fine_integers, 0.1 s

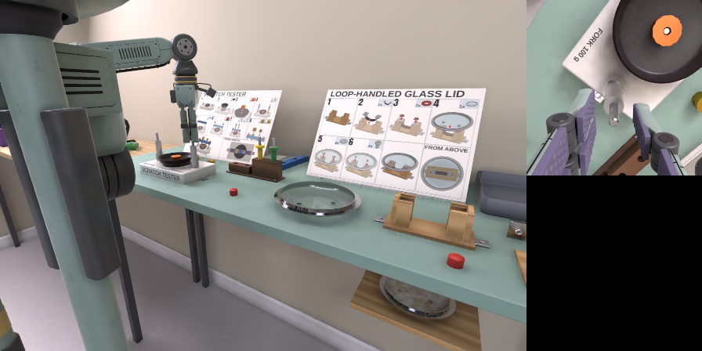R 638 83 138, 1 0 -100, 90 44 1, 32. Base. Camera -67 -413 274, 89 33 -31, 34 -94 -2
63804,8343,13778,16624,26553,36,3249,0,0,0

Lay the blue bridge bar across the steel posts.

64376,7541,16579,16438,26771,34,4551,0,25,1
